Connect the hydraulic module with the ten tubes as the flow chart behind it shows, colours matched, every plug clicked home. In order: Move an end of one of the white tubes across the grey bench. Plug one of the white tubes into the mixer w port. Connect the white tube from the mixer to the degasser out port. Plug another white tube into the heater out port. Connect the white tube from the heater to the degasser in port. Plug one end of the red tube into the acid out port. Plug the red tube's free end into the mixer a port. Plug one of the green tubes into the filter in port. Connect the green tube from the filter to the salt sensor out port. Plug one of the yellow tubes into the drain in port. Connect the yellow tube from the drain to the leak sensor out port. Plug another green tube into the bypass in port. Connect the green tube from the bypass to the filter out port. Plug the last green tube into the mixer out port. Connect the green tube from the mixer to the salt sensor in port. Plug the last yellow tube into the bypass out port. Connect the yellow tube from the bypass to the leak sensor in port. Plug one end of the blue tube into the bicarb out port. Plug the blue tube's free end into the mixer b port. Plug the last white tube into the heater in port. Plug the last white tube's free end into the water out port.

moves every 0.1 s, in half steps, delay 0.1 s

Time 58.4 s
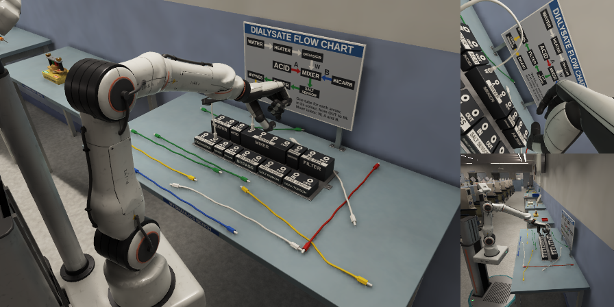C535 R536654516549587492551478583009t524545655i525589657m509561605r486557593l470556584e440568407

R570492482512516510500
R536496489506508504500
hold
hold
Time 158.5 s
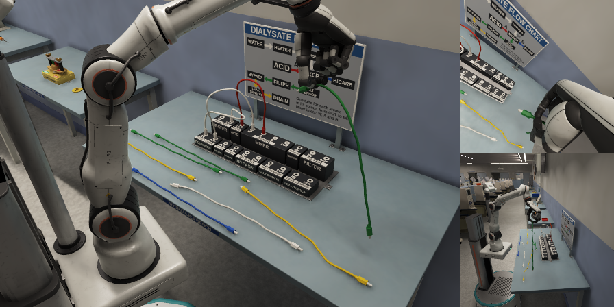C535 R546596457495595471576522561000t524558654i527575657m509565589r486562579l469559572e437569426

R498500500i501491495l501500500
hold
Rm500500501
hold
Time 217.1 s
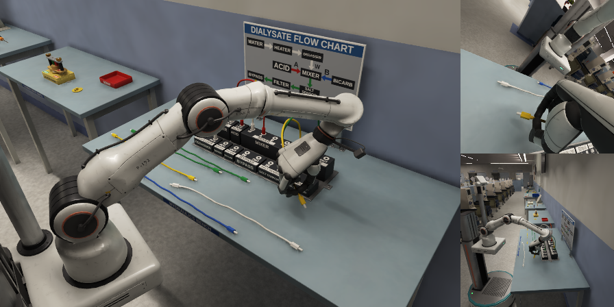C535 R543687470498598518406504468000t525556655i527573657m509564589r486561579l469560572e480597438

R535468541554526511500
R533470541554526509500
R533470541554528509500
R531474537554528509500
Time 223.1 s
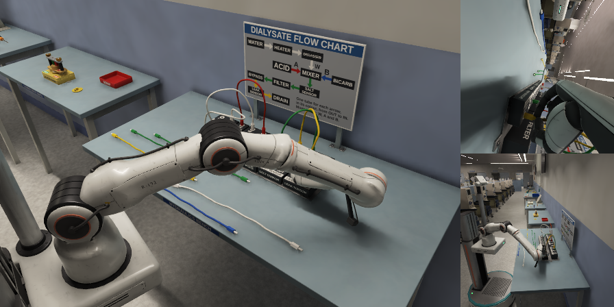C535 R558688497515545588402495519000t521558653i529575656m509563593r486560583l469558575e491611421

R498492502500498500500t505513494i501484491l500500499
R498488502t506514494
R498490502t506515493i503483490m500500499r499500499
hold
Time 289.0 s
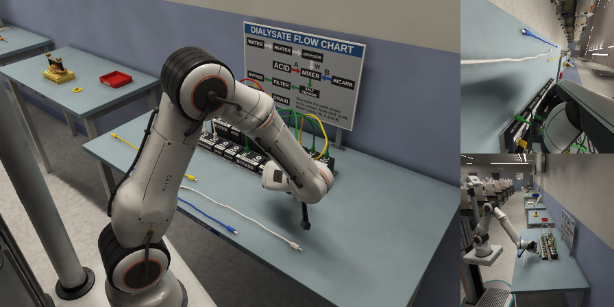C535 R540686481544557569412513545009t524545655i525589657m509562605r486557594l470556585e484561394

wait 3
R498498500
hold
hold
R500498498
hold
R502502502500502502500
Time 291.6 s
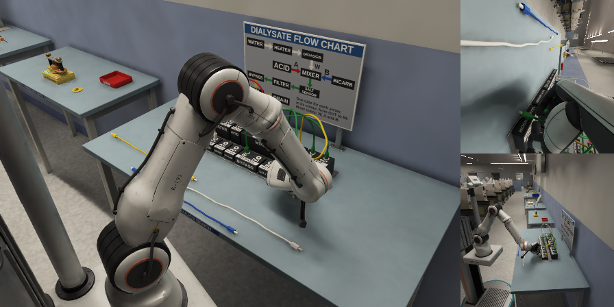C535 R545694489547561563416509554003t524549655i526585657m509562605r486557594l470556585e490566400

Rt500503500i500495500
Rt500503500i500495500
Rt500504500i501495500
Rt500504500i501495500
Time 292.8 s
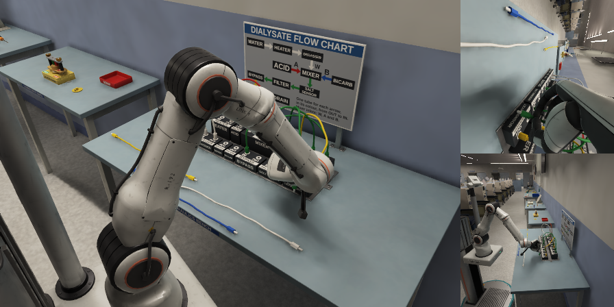C535 R545684489547561563416509554000t525556655i528574657m509561601r486557590l470556581e485563397

Rt502512494i502488493r500501496
Rt501508496i501492496m500500496r500501496l500501497
Rm500500496r500501496l500501497
R498498498m500500496r500501496l500501497
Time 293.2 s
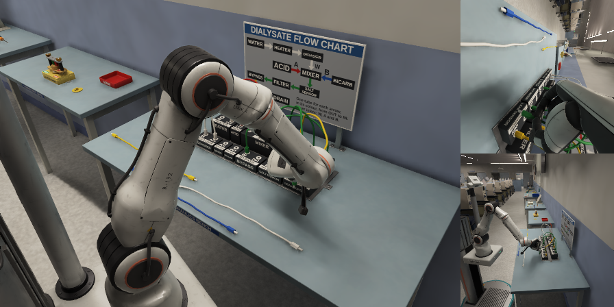C535 R545683489547562563416509554000t524556655i527574657m509561595r486557585l470557577e484562396

Rm500500496r499501496l500501497
Rm500501497r499501497
Rt502510495i502491495r499502498l500501498
R498496498m500502498l500501499
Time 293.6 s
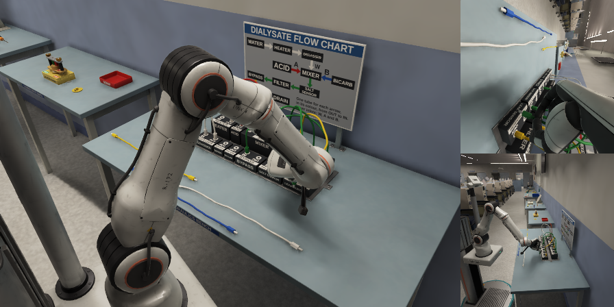C535 R545683489547561563416509554000t524556655i526574657m509562591r486558580l469559573e484561396

R484488504502504498500r500502499
R466478513504510496500t502511494i502490494r500502499
R449472529506514492500t502513494i502488493
R445470543508518490500t502512494i502489493
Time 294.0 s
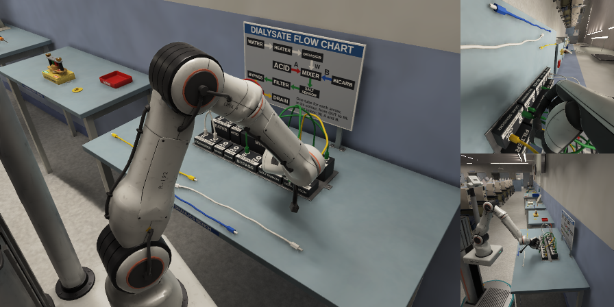C535 R541680491552559562419509558000t524556655i527574657m509564589r486561579l469559572e480560396

R447472553508520490500i502488493
R447472557508520490500t502515492i502486491
R451474555508520490500t502517491i501484490
R453474553508520492500t502519490i501483489
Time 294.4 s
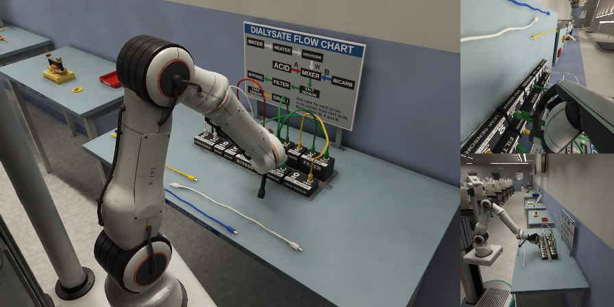C535 R530674503565552556430511571000t525556655i529574657m509564589r486561579l469559572e468556395

R457476553508518492500i502482489
R463480555508516492500
R485504552506512494500
R511530548504508496500
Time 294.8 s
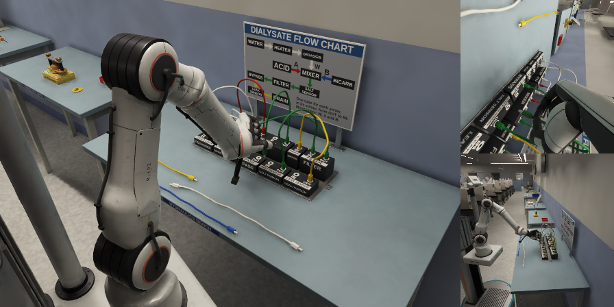C535 R523669515574546549441510580000t524556655i527574657m509564589r486561579l469560572e462555398

R527540537504504496500
R529538525
R524526513
R514514504
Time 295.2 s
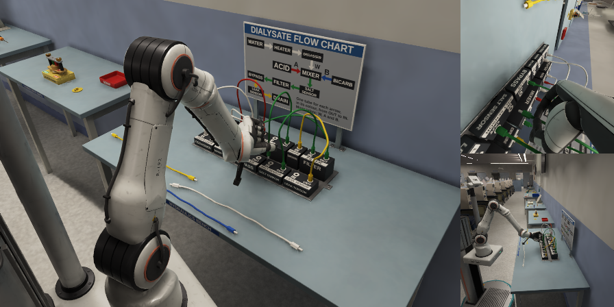C535 R528678522577544547444510582000t524556655i527574657m509564589r486561579l469560572e467560409

R506504500t503518490i503483489
R502500498500500500500t502514493i502487492m500501499l500500499
Rt501509495i501491495r499501499
hold
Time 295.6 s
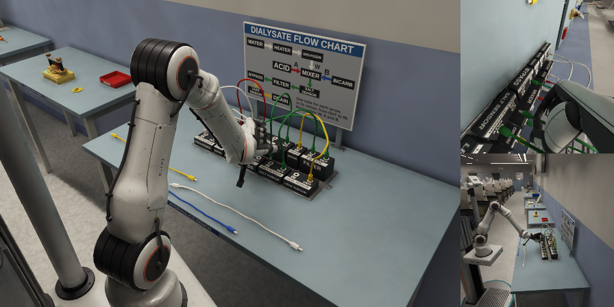C535 R529679522577543547444510582000t524556655i526574657m509564588r486561579l468560572e469562412

Rl501500500
Rt502510495
Rm500499501
Rt502511495
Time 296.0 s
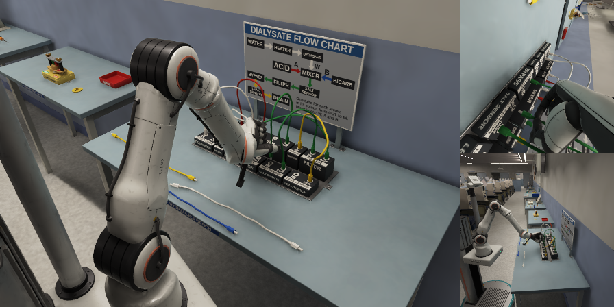C535 R529679522577543547444510582000t524555655i526574657m509565588r485562579l468560571e469562412

Ri502490494
Rt502512494
Ri502489494
hold
R500500496t502513494i502488493
R500506498502500502500
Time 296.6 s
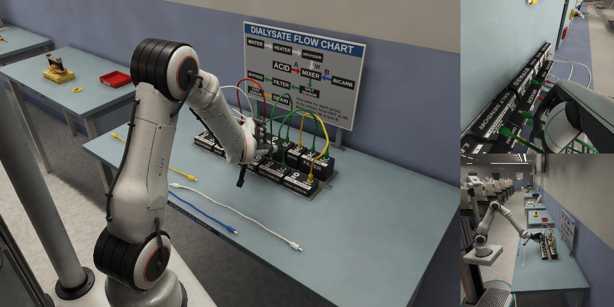C535 R529679522577543547444510582000t524556655i526574657m509564589r485562579l468560571e469562412

R500514500504500504500t503514493
R500516500i503487492
R500516498
R500514496t503515493
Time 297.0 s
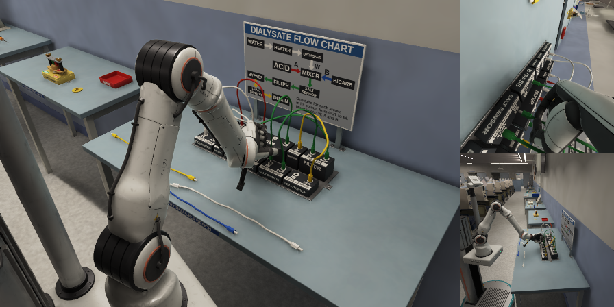C535 R529682523576544548444508582000t524556655i526574657m509564589r485562579l468560571e470563414

R500510496t503515492
Ri503486491
hold
Rt503517491i503484490
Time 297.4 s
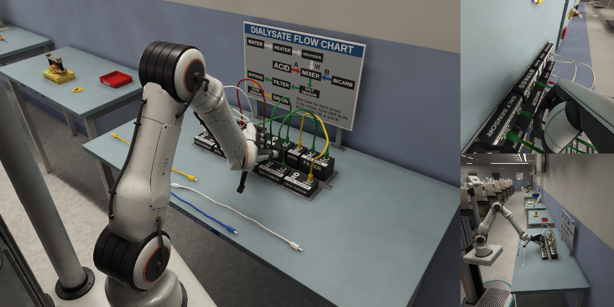C535 R529684523576544548444508582000t524556655i527574657m509564589r485562579l468560571e471564415

Rt504519490i504482489
R500502498
R500508498
R500514498
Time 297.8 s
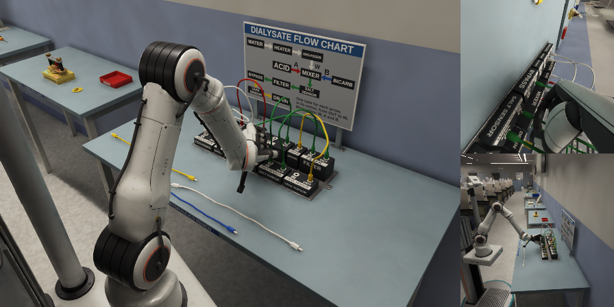C535 R529684523576544548444508582000t524556655i527574657m509564589r485562579l468560571e471564415

R498518496
R498520496t503518490i503483489l501500501
R500522496t503517491i503484490r500500501
R500526496t503514493i503487492m500500501r500499501
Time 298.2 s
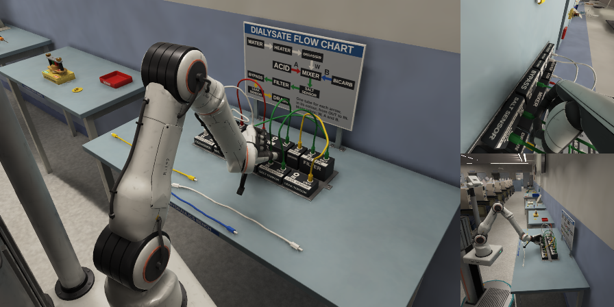C535 R529686523576544548444507582000t524556655i527574657m509564589r485562579l468560572e472565417

R500530494t502515493i502486492m500500502r500499502l501499502
R500534494
R500532494t503514494i503487493m500500502
R500536494t503515493i503486492
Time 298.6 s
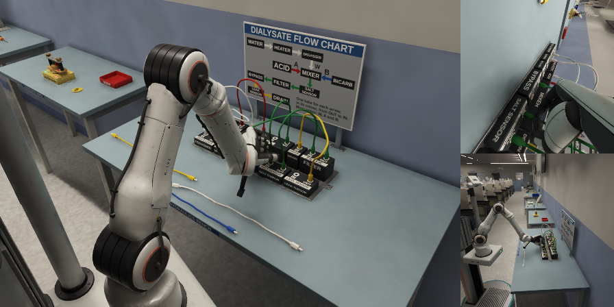C535 R529688523576544548444507582000t524556654i527574656m509564590r485561581l469559574e473567418

hold
Rt503516492
Ri503485491
Rt504517492i503484491
R500526494m500500499
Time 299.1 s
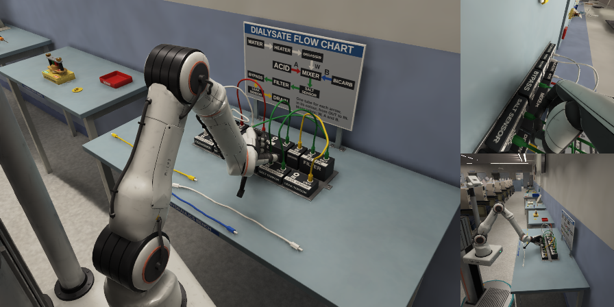C535 R529688523576544548444507582000t522556654i527574656m509563591r485561581l469559574e473567419

R500504494t505518491i503483490r500500499l501500499
R500488494t505519491
R502488496t505519490i503482489m500500499
Rr500501499l500501499
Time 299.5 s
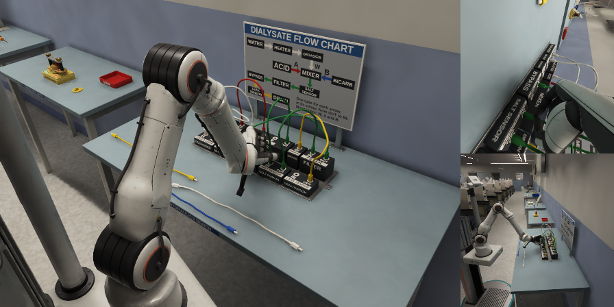C535 R529687523576545548444508582000t521556654i526575657m509563591r485561581l469559573e472566417

Rt506518490i504483489m500501499
Rt506519490i504482489r500501499
R500498498500500500500
hold
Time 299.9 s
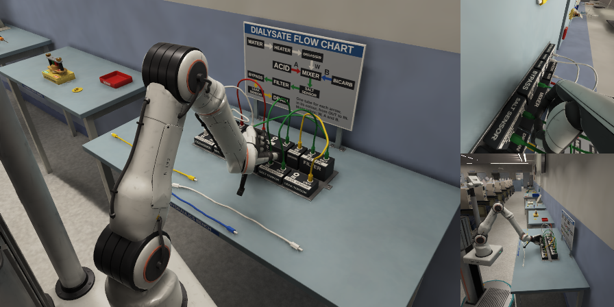C535 R529687523576544548444508582000t521556655i526575657m509564589r486561580l468560572e472566417

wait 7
Rt505516491i503485490m500499501r500499501l501499501
Rt504504496i501497495m500497505r500497504l500500504
Rt503493499i499510499m499499509r500498508l501498506
Rt502489500i498514500m499498512r500497511l501497510
Rt503488502i498514501m500499507
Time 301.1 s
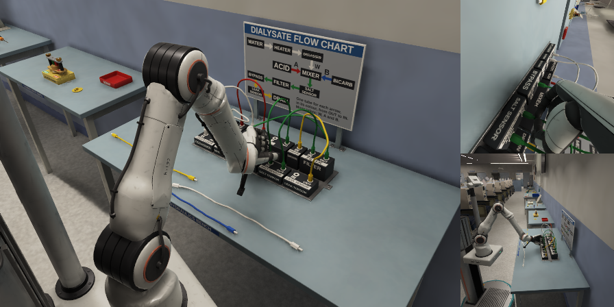C535 R529687523576544548444508582000t522554653i527577655m509562594r486559584l469559576e472566417

Rt501493501i499506501m500500503r500499506
Rt500498500m500500503l501500502
Rt500501500
Ri500499500m500500503
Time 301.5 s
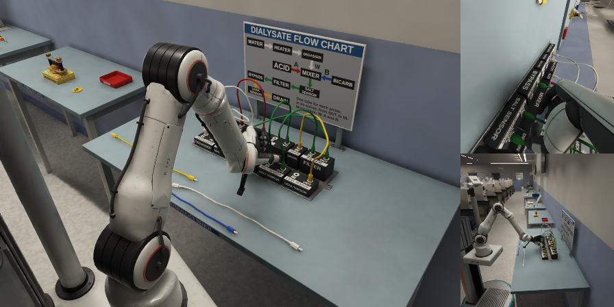C535 R529687523576544548444508582011t525543654i525589657m509561602r486557593l469556584e472566417

Rm500501502
hold
hold
hold
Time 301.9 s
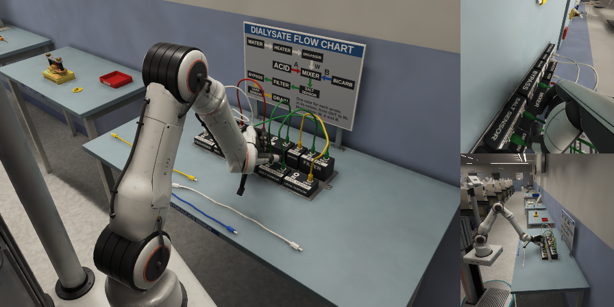C535 R529687523576544548444508582009t525545655i525589657m509562605r486557594l470556584e472566417

R488492490
R476486481
R461478473
R455476473500498498500
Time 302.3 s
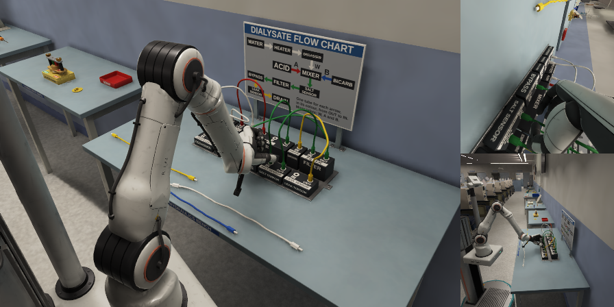C535 R526685520576544548443508582009t525545655i525589657m509562605r486557594l470556584e470564415

R462480497498486488500
R473488527497474476500
R457490535497464466500
R429488528497458460500
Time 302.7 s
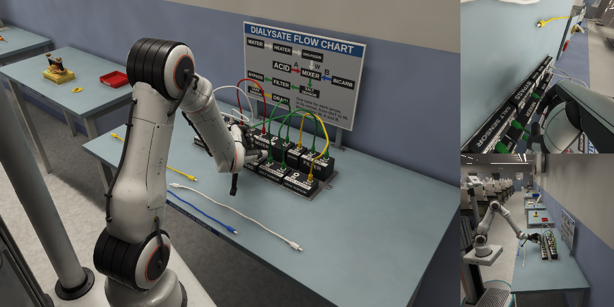C535 R517682523574536557435517574009t525545655i525589657m509562605r486557594l470556584e467562413

R419486524497456458500
R425486528497454458500
R431490536497454458500
R437492540497454458500
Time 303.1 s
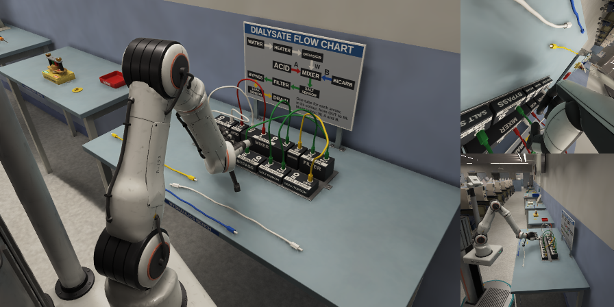C535 R500678530559516579424542549009t525545655i525589657m509562605r486557594l470556584e464562414

R439492542497454458500
R439492542497454458500
R439496542497454458500
R439494542497454460500
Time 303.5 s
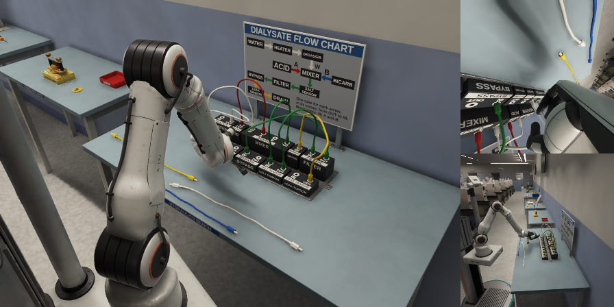C535 R484676541533502595430568522009t525545655i525589657m509562605r486557594l470556584e463564418

R437494540497454460500
R435494538497456458500
R433496538497456456500
R433496538497456458500
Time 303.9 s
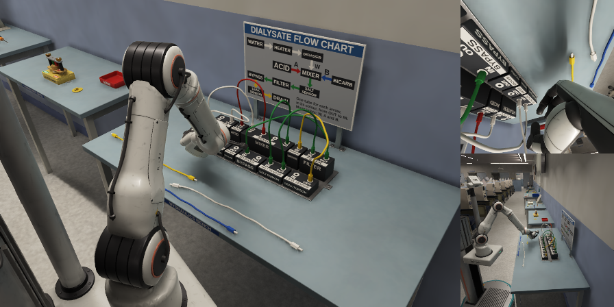C535 R468675551499499600452588500009t525545655i525589657m509562605r486557594l470556584e462566422

R431494536497456458500
R431494534499456458500
R431494534501458456500
R431498534501458456500
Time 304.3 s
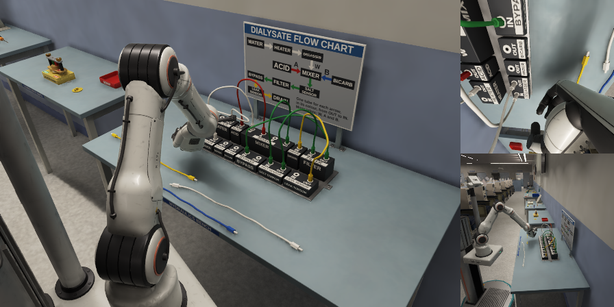C535 R452675559467506594486598489009t525545655i525589657m509562605r486557594l470556584e458568426

R429498532501458458500
R427500532501456456500
R427502532503456456500
R427502532503458456500
